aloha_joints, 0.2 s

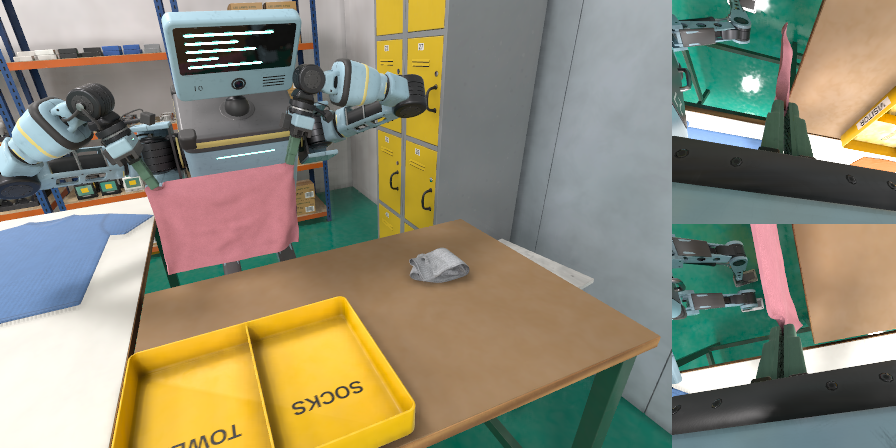R joints 126 71 -55 133 127 -98 -19, 321 -248 1065, 1 34 -94, 100 0 1, 3. L joints 146 45 -77 130 -57 81 1, 327 95 1070, 0 -34 -94, 100 0 0, 4. Torso joints 347. Base. Camera 1279 -113 1333, -85 29 -43, 35 93 -6
[2.544, 0.778, -1.336, 2.267, -0.989, 1.412, 0.018, 0.03, 2.207, 1.247, -0.954, 2.317, 2.225, -1.709, -0.323, 0.02, 0.347, 0.000, 0.000, 0.000]

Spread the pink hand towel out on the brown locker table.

[2.544, 0.776, -1.337, 2.264, -0.989, 1.417, 0.015, 0.00, 2.209, 1.245, -0.955, 2.316, 2.225, -1.714, -0.320, 0.00, 0.347, 0.000, 0.000, 0.000]
